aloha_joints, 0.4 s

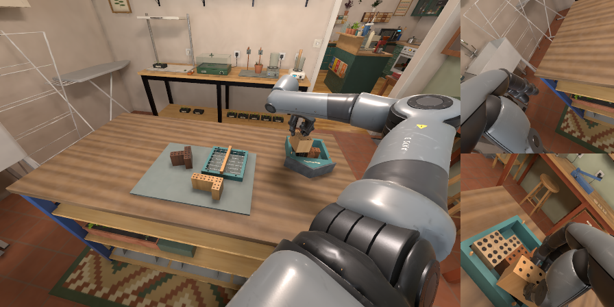R joints -32 102 19 95 75 -102 127, 360 -662 154, -2 2 -100, -61 -79 0, 23, tips 17 29 123, 25 69 124, 6 68 124, -14 43 56. L joints 44 70 -9 125 68 -101 48, 535 283 308, 1 0 -100, -100 0 -1, 96, tips 17 13 122, 29 -106 123, 6 -107 125, -18 -107 121. Torso joints 632. Base. Head -42 40. Camera 113 -37 539, 56 -52 -64, -67 -74 1
[0.772, 1.220, -0.164, 2.184, 1.187, -1.770, 0.829, 1.00, 0.017, 0.013, 0.122, 0.029, -0.106, 0.123, 0.006, -0.107, 0.125, -0.018, -0.107, 0.121, -0.552, 1.784, 0.340, 1.663, 1.302, -1.778, 2.215, 0.24, 0.017, 0.029, 0.123, 0.025, 0.069, 0.124, 0.006, 0.068, 0.124, -0.014, 0.043, 0.056, 0.632, 0.000, 0.000, 0.000, -0.736, 0.706]

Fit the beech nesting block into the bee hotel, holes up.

[0.772, 1.219, -0.166, 2.185, 1.187, -1.770, 0.830, 1.00, 0.017, 0.013, 0.122, 0.029, -0.106, 0.123, 0.006, -0.107, 0.125, -0.018, -0.107, 0.121, -0.710, 2.125, 0.192, 1.474, 1.723, -1.570, 2.350, 0.09, 0.021, 0.054, 0.114, 0.024, 0.054, 0.120, 0.006, 0.055, 0.119, -0.013, 0.042, 0.056, 0.633, 0.000, 0.000, 0.000, -0.735, 0.706]
